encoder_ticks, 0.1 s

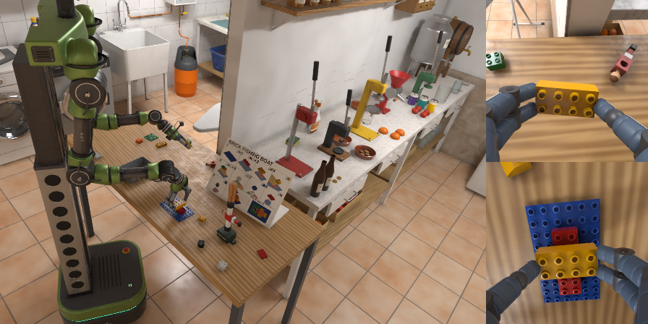R joints 5 -17 109 22 -58 143, 412 -214 59, 0 -1 -100, -90 -44 0, 57, tips 0 -37 145, 12 37 146, -12 37 146. L joints 1 -15 108 40 -51 76, 530 194 122, 65 17 -74, 27 -96 2, 57, tips 0 36 144, 12 -38 147, -12 -38 146. Torso joints 816. Base. Camera 133 -1497 1259, 34 74 -58, 93 -33 12
2102,1851,3291,2300,1389,3677,57,0,-37,145,12,37,146,-12,37,146,2054,1881,3276,2499,1472,2914,57,0,36,144,12,-38,147,-12,-38,146,816,0,0,2048

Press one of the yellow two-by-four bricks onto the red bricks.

2102,1851,3282,2303,1397,3673,42,0,-3,135,12,7,137,-12,7,137,2054,1881,3276,2499,1472,2914,42,0,2,133,12,-7,139,-12,-7,139,816,0,0,2048
